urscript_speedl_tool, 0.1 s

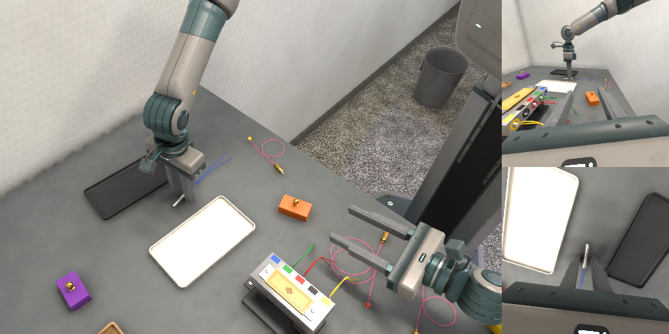R -162 785 564, 0 100 0, -82 0 57, 26. L 187 681 411, -76 17 63, 60 -18 78, 61. Base. Camera 797, 0 77 63, 100 0 0

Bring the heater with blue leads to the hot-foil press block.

speedl(in_tool([0.000, 0.000, 0.000, 0.00, 0.00, 0.00]), a=5) # right
rq_move(255) # right
speedl(in_tool([0.000, 0.000, 0.000, 0.00, 0.00, 0.00]), a=5) # left
rq_move(134) # left
set_base([0.000, 0.000, 0.00])
